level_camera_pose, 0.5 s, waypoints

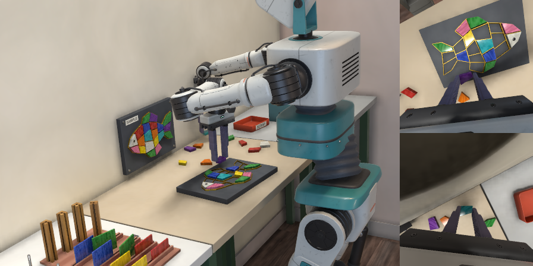R -24 698 2265, -5 99 10, 93 1 38, 34. L 20 688 1890, -1 100 1, -73 0 -68, 41. Base. Camera 751, -2 30 95, 100 8 0
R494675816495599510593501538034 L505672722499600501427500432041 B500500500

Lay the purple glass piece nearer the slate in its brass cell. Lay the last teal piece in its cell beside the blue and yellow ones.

R494675816495599510593501538028 L524673718500600500421500439035
